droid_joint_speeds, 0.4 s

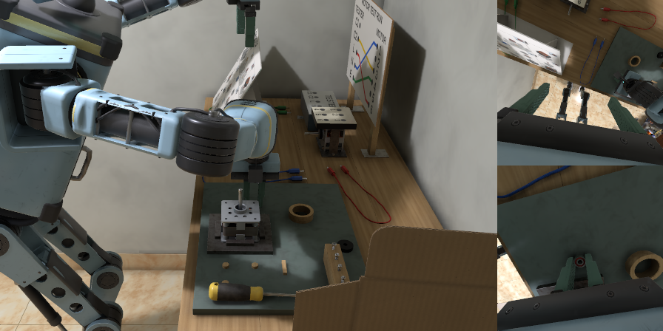R joints 113 41 -106 107 84 -74 -13, 469 -183 36, 0 1 -100, 99 -16 0, 20. L joints 130 13 -70 80 -77 115 -107, 482 46 375, 0 0 -100, 0 -100 0, 110. Torso joints 430. Base. Camera 232 -1248 734, 18 86 -48, 98 -19 3

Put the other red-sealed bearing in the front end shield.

[0.33, 0.40, 0.11, 0.38, 0.26, -0.27, -0.40, 1.00, -0.01, 0.00, 0.00, 0.00, 0.00, 0.00, 0.00, 0.00, 0.002, 0.000, 0.000, 0.000]
